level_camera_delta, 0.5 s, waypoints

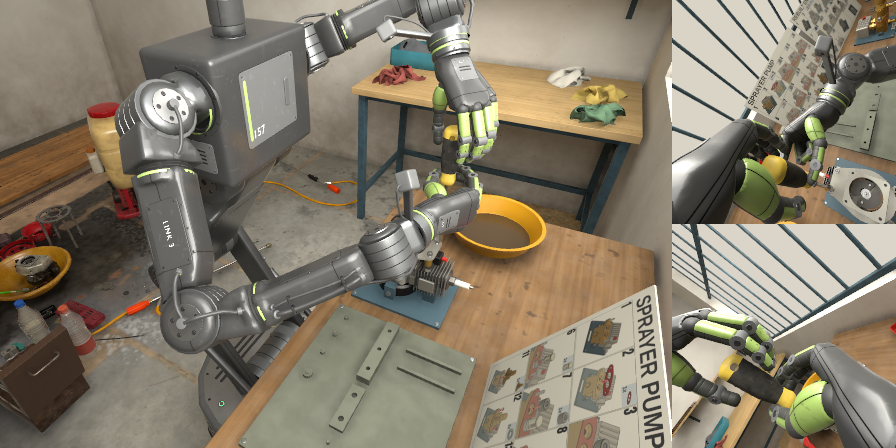R 186 375 640, 10 -1 100, 100 2 -10, 20, tips 15 30 124, 25 64 125, 7 65 125, -10 43 56, -22 42 51. L 182 324 643, 0 100 1, -35 -1 94, 58, tips 15 -11 125, 21 -83 126, 4 -83 125, -12 -84 122, -27 -86 109. Base. Camera 1476, -1 60 80, 100 2 0

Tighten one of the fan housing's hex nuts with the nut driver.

R498501501500500500485t503527490i497486495m499487495r500500500l501499501 L500500500t500500500i500500500m500500500r500500500l500500500 B500500500
